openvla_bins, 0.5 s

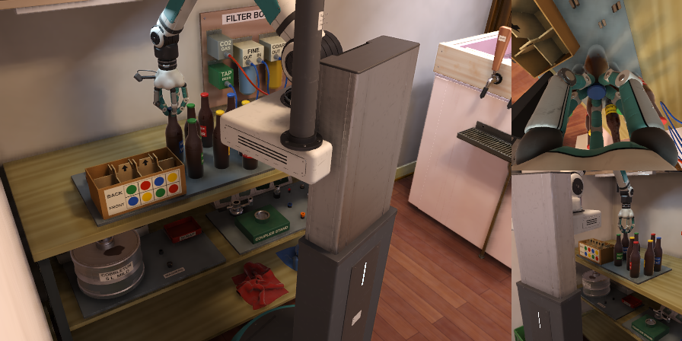R -282 -202 1584, -1 85 53, 77 -33 55, 21, tips 0 -19 146, 18 -6 146, 11 15 146, -11 15 147, -18 -6 146. Base. Camera 888, 1 -85 -52

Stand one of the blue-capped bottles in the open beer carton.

130 71 68 128 104 113 10 128 130 127 125 129 125 126 126 125 130 126 126 131 128 125 128 128 128
